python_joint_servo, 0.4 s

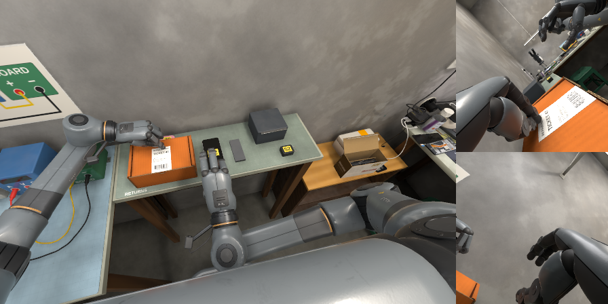R joints 25 38 -92 114 -77 -97 105, 399 -18 161, 91 -1 -42, 42 -3 91, 50, tips 17 13 124, 27 80 125, 6 80 125, -13 40 66. L joints 27 40 -28 67 -62 73 80, 552 129 93, 7 -51 -86, 4 86 -50, 0, tips 13 -47 121, 24 -49 125, 6 -43 69, -13 -41 61. Torso joints 729. Base. Head -12 55. Camera 120 -14 621, 56 -11 -82, -20 -98 0
right.servo_j([0.444, 0.660, -1.602, 1.998, -1.341, -1.698, 1.825])
right.gripper.move(0.050)
right.move_thumb(0.017, 0.013, 0.124)
right.move_index(0.027, 0.080, 0.125)
right.move_middle(0.006, 0.080, 0.125)
right.move_ring(-0.013, 0.040, 0.066)
left.servo_j([0.465, 0.702, -0.488, 1.170, -1.087, 1.281, 1.405])
left.gripper.move(0.000)
left.move_thumb(0.013, -0.047, 0.121)
left.move_index(0.024, -0.049, 0.125)
left.move_middle(0.006, -0.043, 0.069)
left.move_ring(-0.013, -0.041, 0.061)
torso.move(0.729)
base.move(0.000, 0.000, 0.000)
head.move(-0.201, 0.964)

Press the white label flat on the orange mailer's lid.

right.servo_j([0.444, 0.663, -1.602, 2.000, -1.340, -1.697, 1.826])
right.move_index(0.026, 0.080, 0.125)
left.servo_j([0.435, 0.703, -0.494, 1.224, -1.101, 1.251, 1.427])
left.move_thumb(0.017, -0.047, 0.121)
left.move_index(0.024, -0.042, 0.121)
left.move_middle(0.006, -0.044, 0.069)
base.move(0.000, 0.000, 0.001)
head.move(-0.199, 0.963)
